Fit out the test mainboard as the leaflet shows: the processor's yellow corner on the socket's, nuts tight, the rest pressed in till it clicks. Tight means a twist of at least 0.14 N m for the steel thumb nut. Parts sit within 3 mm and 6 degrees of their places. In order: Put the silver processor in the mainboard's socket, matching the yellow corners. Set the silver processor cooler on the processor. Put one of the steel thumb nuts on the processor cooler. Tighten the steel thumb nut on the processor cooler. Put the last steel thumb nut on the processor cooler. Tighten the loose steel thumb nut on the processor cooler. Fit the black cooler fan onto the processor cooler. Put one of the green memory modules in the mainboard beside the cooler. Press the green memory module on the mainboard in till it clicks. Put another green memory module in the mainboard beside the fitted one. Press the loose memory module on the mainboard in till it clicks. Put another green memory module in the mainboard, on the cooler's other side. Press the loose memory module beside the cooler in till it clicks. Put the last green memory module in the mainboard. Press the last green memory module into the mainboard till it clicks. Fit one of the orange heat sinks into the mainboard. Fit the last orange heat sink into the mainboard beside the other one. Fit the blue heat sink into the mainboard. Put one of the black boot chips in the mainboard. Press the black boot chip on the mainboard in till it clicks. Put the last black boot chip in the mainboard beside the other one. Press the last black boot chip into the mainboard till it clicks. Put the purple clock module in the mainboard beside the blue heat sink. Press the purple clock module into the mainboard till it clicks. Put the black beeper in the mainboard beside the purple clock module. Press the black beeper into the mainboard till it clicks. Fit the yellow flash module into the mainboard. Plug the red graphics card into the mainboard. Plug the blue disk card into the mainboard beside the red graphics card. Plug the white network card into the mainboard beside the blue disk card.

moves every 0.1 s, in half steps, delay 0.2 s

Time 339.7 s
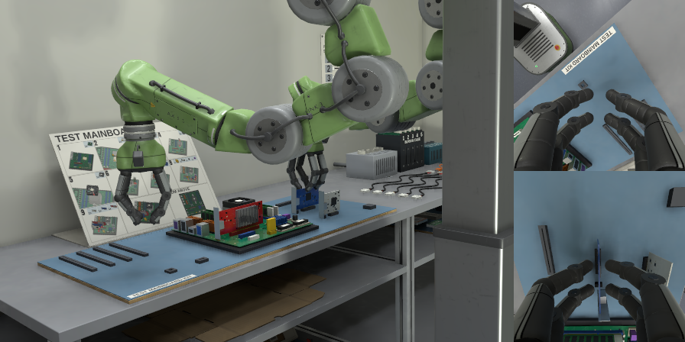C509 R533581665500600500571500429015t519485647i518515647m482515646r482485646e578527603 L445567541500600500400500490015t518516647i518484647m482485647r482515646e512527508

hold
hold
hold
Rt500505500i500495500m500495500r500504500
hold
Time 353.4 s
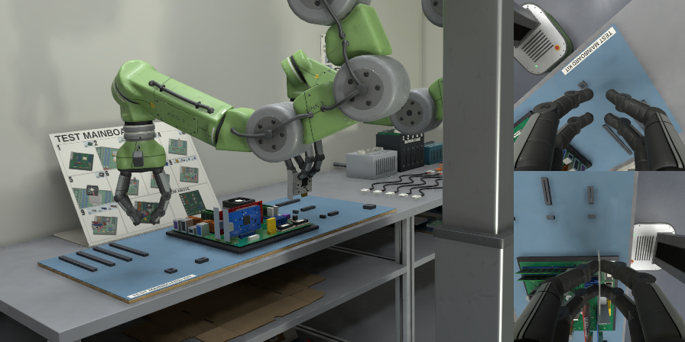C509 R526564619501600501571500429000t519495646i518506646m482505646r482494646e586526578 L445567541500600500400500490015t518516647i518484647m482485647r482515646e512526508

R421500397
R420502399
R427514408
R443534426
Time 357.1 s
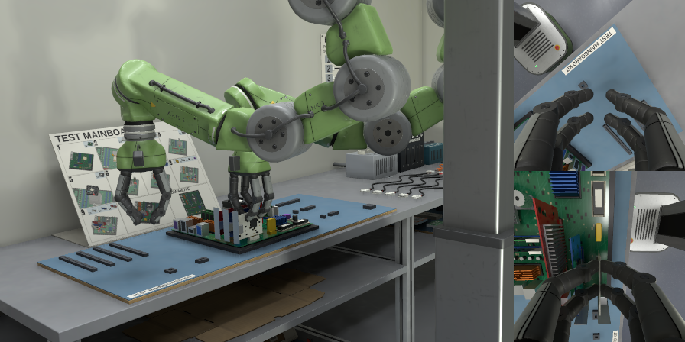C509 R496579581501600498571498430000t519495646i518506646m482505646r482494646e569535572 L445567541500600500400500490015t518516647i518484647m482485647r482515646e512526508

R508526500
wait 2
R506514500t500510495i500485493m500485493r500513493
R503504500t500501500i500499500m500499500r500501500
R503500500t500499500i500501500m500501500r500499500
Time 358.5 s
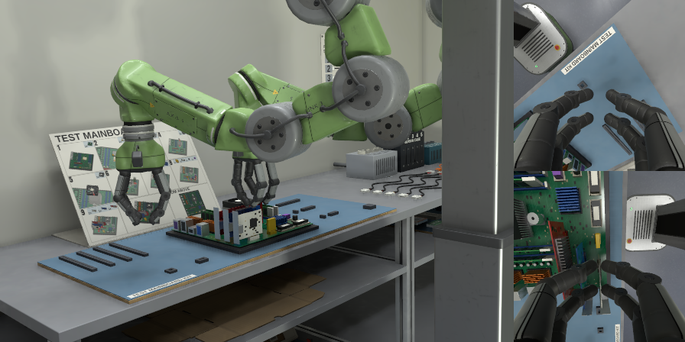C509 R500570586502600498567497425005t519490645i518511646m482510646r482489645e571530573 L445567541500600500400500490015t518516647i518484647m482485647r482515646e512526508

R593496594501540499500t500499500m500501500
R593500594501542499500
R593500594501542499500
R593500594501544499500
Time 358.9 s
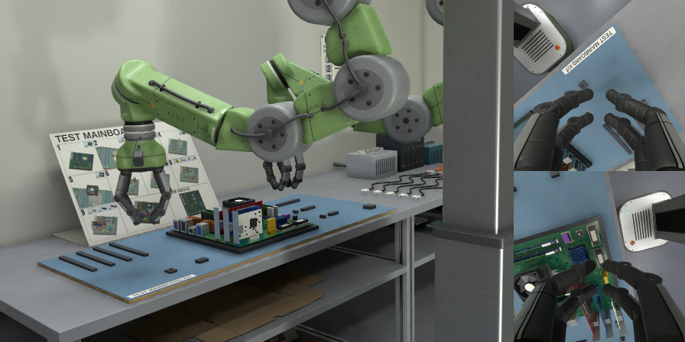C509 R518566604500600498547498412008t519488646i518512647m482512647r482488647e583529576 L445567541500600500400500490015t518516647i518484647m482485647r482515646e512526508

R593500594501544499500
R594500595504544498500
R594500595504542498500
R593502594503538497500
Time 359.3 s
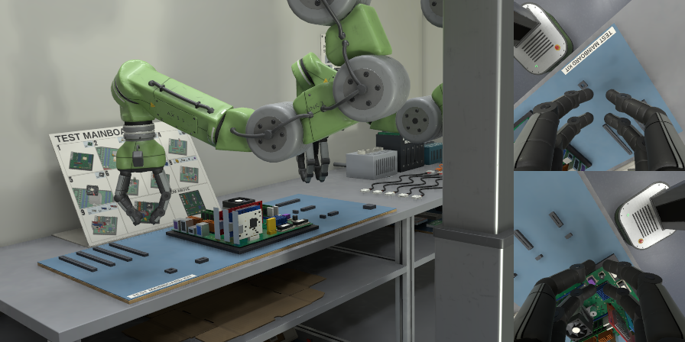C509 R536566623499600498518498402008t519488646i518512647m482512647r482488647e591530578 L445567541500600500400500490015t518516647i518484647m482485647r482515646e512526508

R591502593501534499500
R585500584501530499500
R574498573503524497500
R555500553503514497500
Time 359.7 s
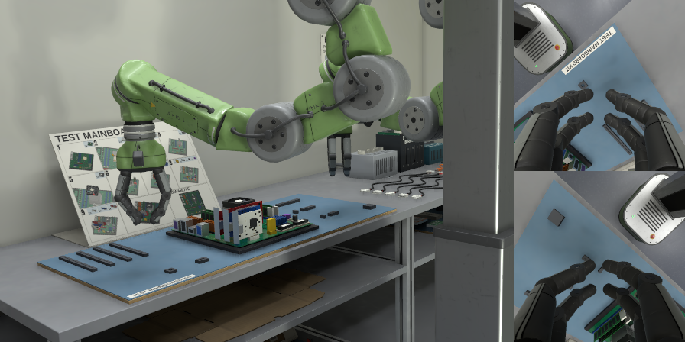C509 R554566643499600499490499400008t519488646i518512647m482512647r482488647e594530583 L445567541500600500400500490015t518516647i518484647m482485647r482515646e512526508

R536504535503508500500
R517506517503504500500
R507508504
R501504499
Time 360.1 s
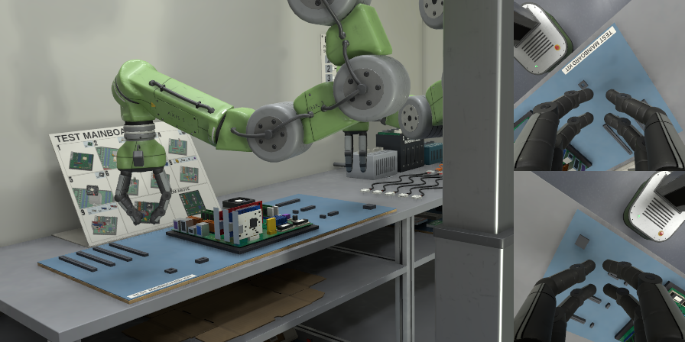C509 R566566655499600499478499402008t519488646i518512647m482512647r482488647e595530588 L445567541500600500400500490015t518516647i518484647m482485647r482515646e512526508

hold
hold
hold
hold
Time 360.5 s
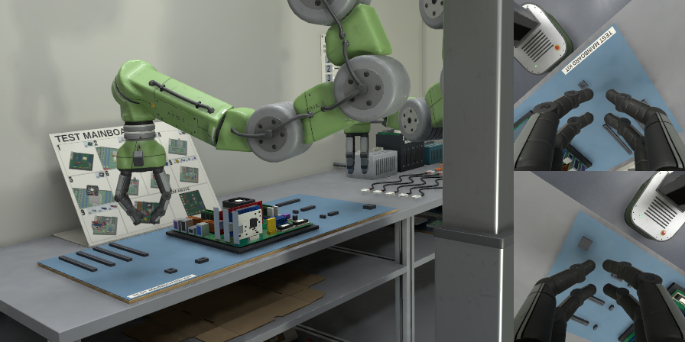C509 R566568655500600500478500403008t519488646i518512647m482512647r482488647e595531588 L445567541500600500400500490015t518516647i518484647m482485647r482515646e512526508

hold
R501500496
hold
hold
Re503456491
Re503456491
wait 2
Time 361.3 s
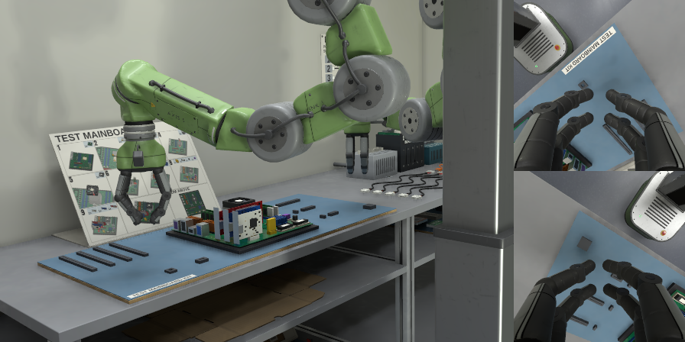C509 R566568655500600500478500403008t519488646i518512647m482512647r482488647e595531588 L445567541500600500400500490015t518516647i518484647m482485647r482515646e512526508

R501498499t500497500i500503500m500503500r500497500 Lt500502500i500498500m500497500r500503501
Rt500491500i500509500m500509500r500491500 Lt500508500i500492500m500492500r500509501
Rt500486500i500514500m500514500r500486500 Lt500513500i500487500m500487500r500514500
Rt500483500i500517500m500517500r500483500 Lt500517500i500483500m500483500r500517500
Rt500485500i500516500m500516500r500484500 Li500487500r500513500
Lr500508500
hold
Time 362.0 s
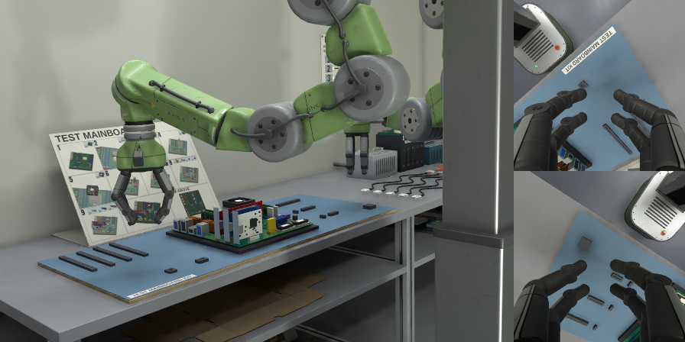C509 R566568655500600500478500403035t519474646i518525647m482525647r482475647e595531588 L445567541500600500400500490040t518528647i518473647m482473647r482527647e512526508

Li500498500
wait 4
L500500497
hold
hold
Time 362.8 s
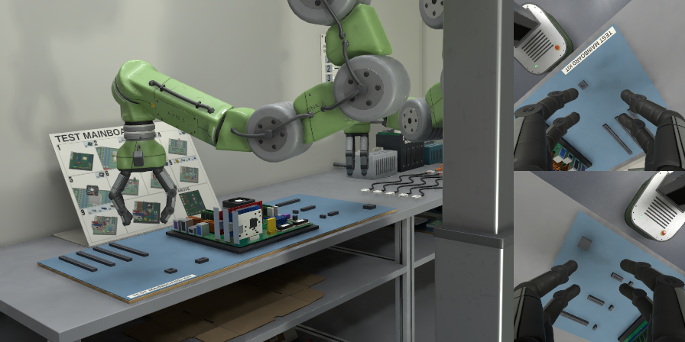C509 R566568655500600500478500403055t519465646i518535647m482535647r482465647e595531588 L445567541500600500400500490055t518535647i518465647m482465647r482535647e512526508

hold
hold
hold
hold
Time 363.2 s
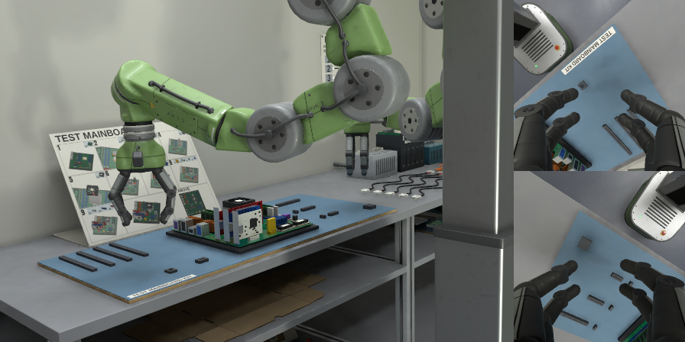C509 R566568655500600500478500403055t519465646i518535647m482535647r482465647e595531588 L445568541500600500400500490055t518535647i518465647m482465647r482535647e512526508

hold
hold
hold
hold
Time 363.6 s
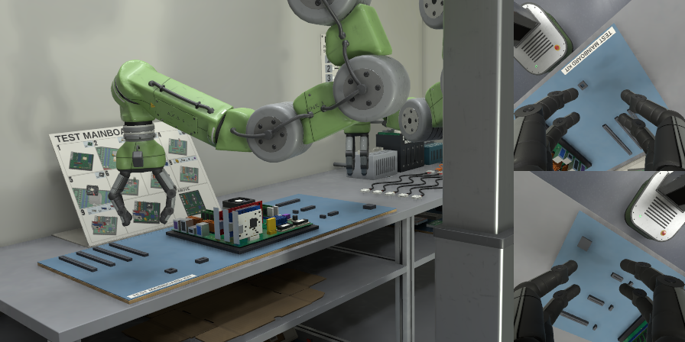C509 R566568655500600500478500403055t519465646i518535647m482535647r482465647e595531588 L445567541500600500400500490055t518535647i518465647m482465647r482535647e512526508

done
